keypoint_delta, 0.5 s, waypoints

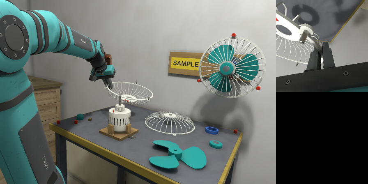R -141 175 978, 28 79 54, -96 20 20, 7. Camera 1185, 1 20 98, 100 -6 0

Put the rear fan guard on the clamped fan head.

R476404428535500462552499470
